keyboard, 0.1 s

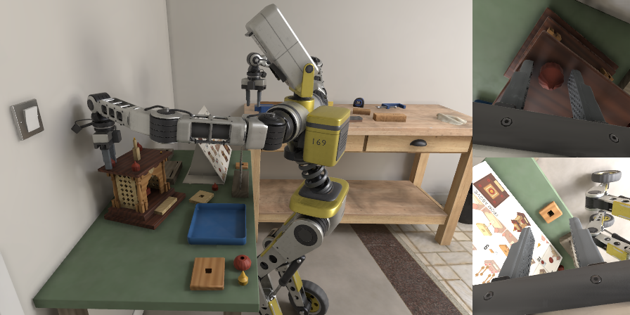R 84 325 1451, 0 100 0, 92 0 -40, 42. L -435 417 944, 0 100 0, -9 0 100, 42. Base. Camera 633, 0 39 92, 100 0 0

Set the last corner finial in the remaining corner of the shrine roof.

L> r4
